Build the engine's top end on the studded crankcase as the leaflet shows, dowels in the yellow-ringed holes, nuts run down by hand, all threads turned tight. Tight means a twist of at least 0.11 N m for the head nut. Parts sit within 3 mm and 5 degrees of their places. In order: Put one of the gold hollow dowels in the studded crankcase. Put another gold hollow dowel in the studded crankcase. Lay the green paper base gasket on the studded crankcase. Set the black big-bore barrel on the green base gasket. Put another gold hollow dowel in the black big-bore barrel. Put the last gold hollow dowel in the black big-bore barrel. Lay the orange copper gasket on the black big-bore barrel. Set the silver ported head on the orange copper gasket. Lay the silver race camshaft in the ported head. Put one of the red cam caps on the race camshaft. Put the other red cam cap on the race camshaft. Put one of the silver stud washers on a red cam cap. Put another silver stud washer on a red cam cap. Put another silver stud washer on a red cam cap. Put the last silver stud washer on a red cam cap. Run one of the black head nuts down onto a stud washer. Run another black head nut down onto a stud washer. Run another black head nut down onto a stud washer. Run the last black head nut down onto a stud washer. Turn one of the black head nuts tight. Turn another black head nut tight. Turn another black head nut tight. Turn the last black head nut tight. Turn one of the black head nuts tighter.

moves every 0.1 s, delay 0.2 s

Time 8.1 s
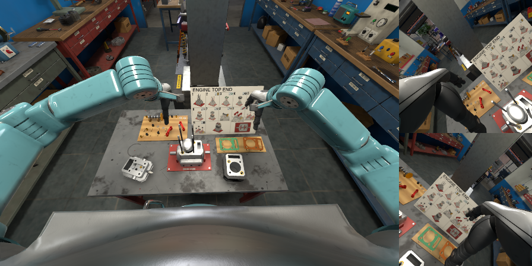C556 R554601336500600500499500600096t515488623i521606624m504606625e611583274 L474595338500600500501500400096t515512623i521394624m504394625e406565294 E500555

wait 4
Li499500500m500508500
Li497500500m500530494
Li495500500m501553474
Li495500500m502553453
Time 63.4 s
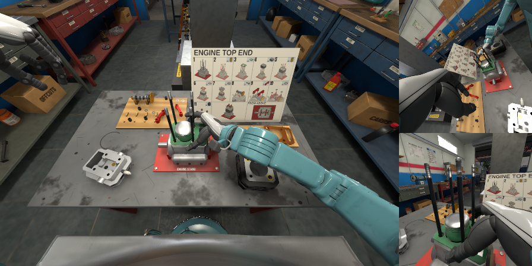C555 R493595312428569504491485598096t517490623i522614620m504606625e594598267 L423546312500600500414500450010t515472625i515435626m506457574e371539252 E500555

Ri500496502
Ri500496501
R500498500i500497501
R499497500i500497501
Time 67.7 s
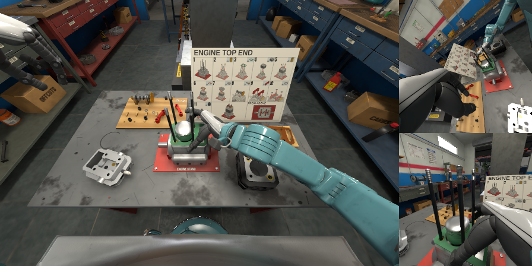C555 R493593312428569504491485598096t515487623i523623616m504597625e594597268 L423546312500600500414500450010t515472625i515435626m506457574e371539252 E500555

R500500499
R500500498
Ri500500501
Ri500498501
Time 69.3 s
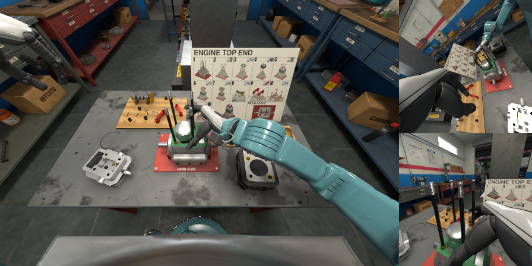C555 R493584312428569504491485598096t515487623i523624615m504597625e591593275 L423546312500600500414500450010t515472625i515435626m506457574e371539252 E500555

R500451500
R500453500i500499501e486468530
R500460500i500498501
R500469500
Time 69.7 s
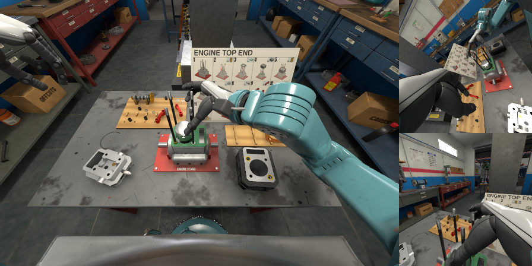C555 R493566312428569504491485598096t515487623i523623615m504597625e586585285 L423547312500600500414500450010t515472625i515435626m506457574e371539252 E500555

R500483500i500501499
Ri500499501
Ri500498501
R500500500i500498501
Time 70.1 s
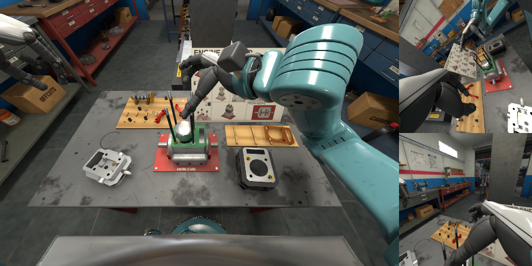C555 R493553312428569504491485598096t515487623i523623615m504597625e582575293 L423546312500600500414500450010t515472625i515435626m506457574e371539252 E500555

R501500500500498499500t500507501i498477509m500497500
R505499500501492498500t500513502i498474509m500495501
R510499500502486496500t500509501i499476507m500495500
R513499499502482496500t500507500i500488502
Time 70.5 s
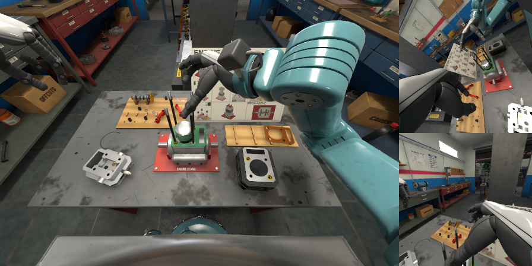C555 R494553312429570503489485598096t515489623i523617618m504596625e582575293 L423546312500600500414500450010t515472625i515435626m506457574e371539252 E500555

R513498499503481496500t500504500i500494500
R513498499503482496500i500498500m500499500
R512498499503482496500t500508501i500495501m500498500
R512498499504482496500t500501500i500499500m500501500
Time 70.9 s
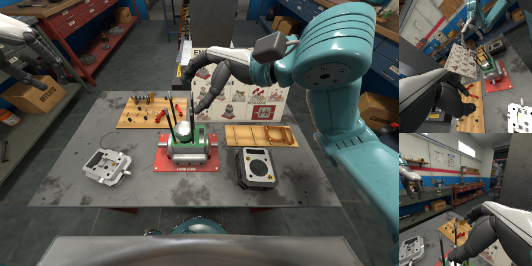C555 R499552311434574489465483592077t515500624i521593625m504591625e590574290 L423546312500600500414500450010t515472625i515435626m506457574e371539252 E500555

R512499498504481497500m500501500
R513501498504481497500
R513503499504482497500t500499500i500501500
R512503499505482498500i500501500
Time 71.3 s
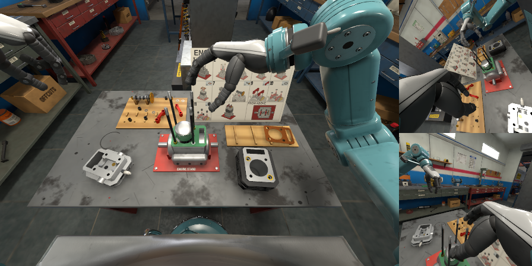C555 R504552310443579476440481578072t515503625i521590625m504591625e595572289 L423546312500600500414500450010t515472625i515435626m506457574e371539252 E500555

R512504498505482498500
R512506498505482498500
R512507498505482498500
R512510498505481498500
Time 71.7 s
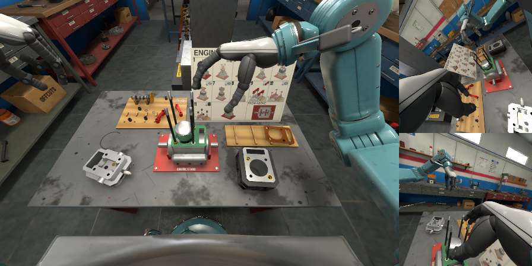C555 R511554308455583467419478554074t515502625i521591625m504591625e596572288 L423546312500600500414500450010t515472625i515435626m506457574e371539252 E500555

R512513497505481499500
R512514497505482499500
R512514498505482500500
R512515498505481500500
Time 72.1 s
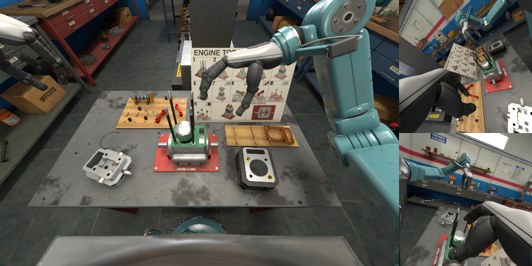C555 R516558307465586462408476531074t515502625i521591625m504591625e596573288 L423546312500600500414500450010t515472625i515435626m506457574e371539252 E500555

R512516497505481500500
R512515497505482501500
R512514497505482501500e500500500
R512515497505482502500e504496500
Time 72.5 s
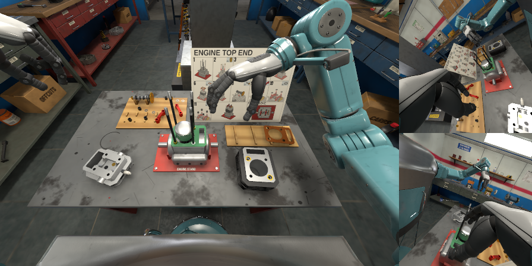C555 R522565306477589461403474499074t515502625i521591625m504591625e594575288 L423546312500600500414500450010t515472625i515435626m506457574e371539252 E500555

R513515498505482502500e506493500
R513515498505482502500e508491501
R512514497505482502500e509489501
R513515497504481503500e508488501
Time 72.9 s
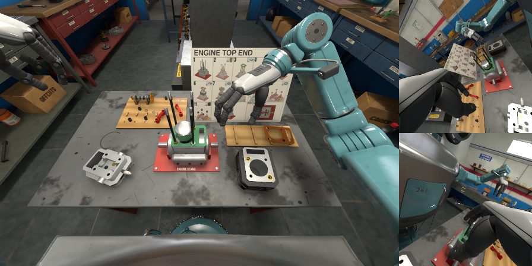C555 R528572305484591462408472471074t515502625i521591625m504591625e596573288 L423547312500600500414500450010t515472625i515435626m506457574e371539252 E500555

R513515497503481503500e507488501
R513515497503482503500e506488502
R512515497504482504500e506488502
R513515497503482504500e505488502
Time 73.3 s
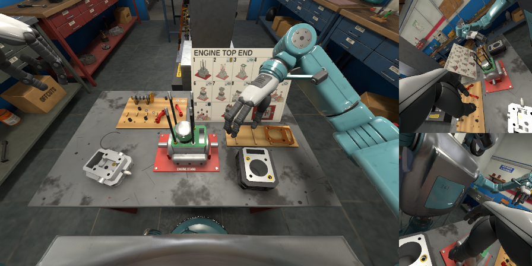C555 R534579304490593464421471446074t515502625i521591625m504591625e599568289 L423547312500600500414500450010t515472625i515435626m506457574e371539252 E500555

R513514497503482504500e503489503
R513514498503482505500e502489503
R513515498502482505500e501489503
R513515497501481505500e500489503
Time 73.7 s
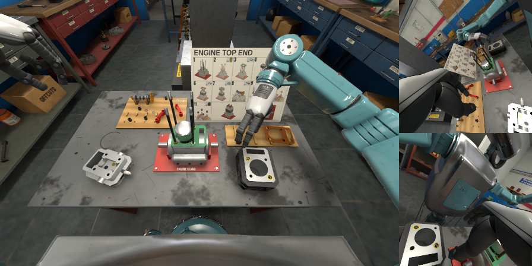C555 R540585302493594466441469425074t515502625i521591625m504591625e601563290 L423546311500600500414500450010t515472625i515435626m506457574e371539252 E500555

R513515497501481505500e500489504
R513515497502482505500e499489504
R513515497501482505500e498491503
R513515497500482505500e497489504
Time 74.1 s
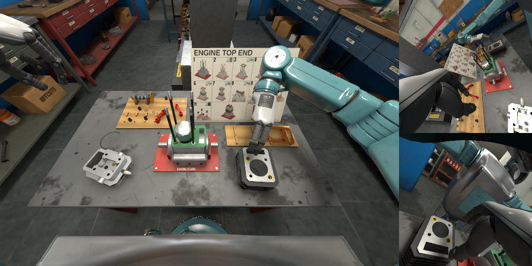C555 R546591301495594466467467412074t515502625i521591625m504591625e601558291 L423546311500600500414500450010t515472625i515435626m506457574e371539252 E500555

R512514498500483504500e498485505 L500501500
R507508499500489502500e499490503
R502502500e499497501
hold
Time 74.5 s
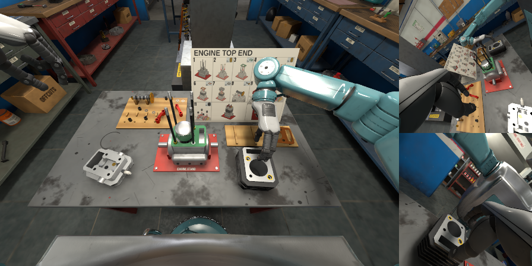C555 R551598300497594466492465406074t515502625i521591625m504591625e600554293 L423547312500600500414500450010t515472625i515435626m506457574e371539252 E500555

R500500500
hold
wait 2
R500509501501500501500e499499501
R500519503e498498502
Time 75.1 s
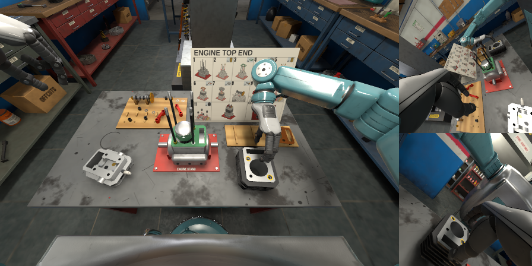C555 R551598300498594465494465406074t515502625i521591625m504591625e600554293 L423547312500600500414500450010t515472625i515435626m506457574e371539252 E500555

R501523502e496498503
R500523501e496500502
R500521500e496503502
R500518500
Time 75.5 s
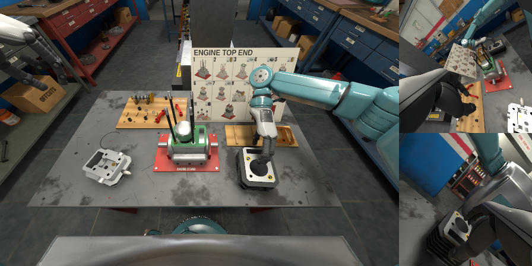C555 R551604301497594466494466406074t515502625i521591625m504591625e599553293 L423547311500600500414500450010t515472625i515435626m506457574e371539252 E500555

R500511500
hold
hold
hold
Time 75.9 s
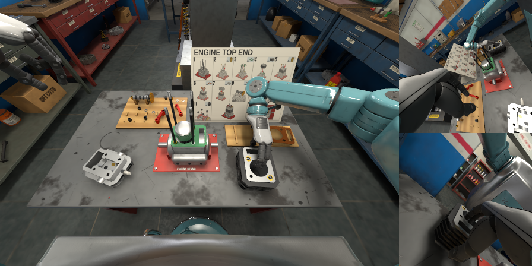C555 R551612301497594466494466406074t515502625i521591625m504591625e597555294 L423546311500600500414500450010t515472625i515435626m506457574e371539252 E500555

hold
Rt500504500i500495500m500495500
hold
Ri500495500m500495500
Rt500504500i500495500m500495500
